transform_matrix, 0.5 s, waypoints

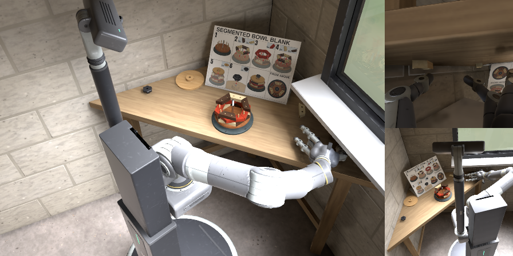R 674 -212 52, 80 42 -42, -41 90 12, 70, tips 0 -48 176, 30 125 157, 0 45 178, -30 122 159. Base. Camera -348 -732 1355, 37 55 -75, 79 -61 -6
matrix: -0.433 -0.410 0.803 0.674 -0.075 0.904 0.421 -0.212 -0.898 0.122 -0.423 0.052; gripper: 0.070; thumb: 0.000 -0.048 0.176; index: 0.030 0.125 0.157; middle: 0.000 0.045 0.178; ring: -0.030 0.122 0.159
base: 0.000 0.000 0.000

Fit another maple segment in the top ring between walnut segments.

matrix: -0.432 -0.374 0.821 0.679 -0.062 0.920 0.387 -0.219 -0.900 0.117 -0.420 0.051; middle: 0.000 0.046 0.178; ring: -0.030 0.126 0.156
